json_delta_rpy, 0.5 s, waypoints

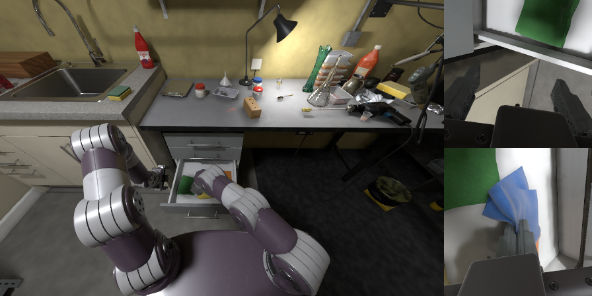R 537 126 424, 69 0 -72, 72 0 69, 5. L 442 306 583, 52 -4 -85, -85 6 -52, 93. Base. Head 0 48. Camera 21 2 1294, 67 0 -74, 0 -100 0

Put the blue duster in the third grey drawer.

{"right": {"position": {"x": -12.9, "y": 0.3, "z": -6.1}, "rotation": {"roll": -0.1, "pitch": 4.1, "yaw": 0.1}, "grip": 0.00}, "left": {"position": {"x": 0.0, "y": 0.0, "z": 0.1}}}
